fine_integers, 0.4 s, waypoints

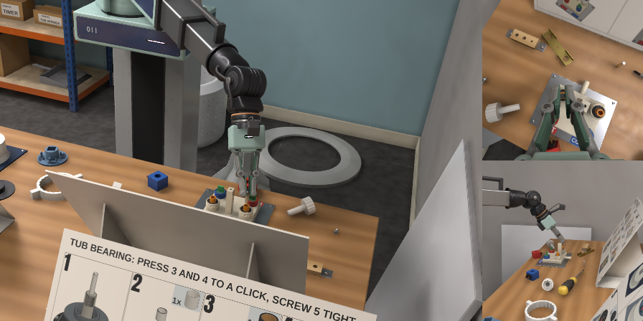R 615 551 90, 51 25 -82, 44 -90 0, 7. Base. Camera 1582 765 752, -83 -20 -51, -28 96 8
61504,55058,9041,-28012,-6441,-8797,660,0,0,0

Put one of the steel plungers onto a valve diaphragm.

61514,55065,7874,-28012,-6439,-8797,411,-2,-22,0
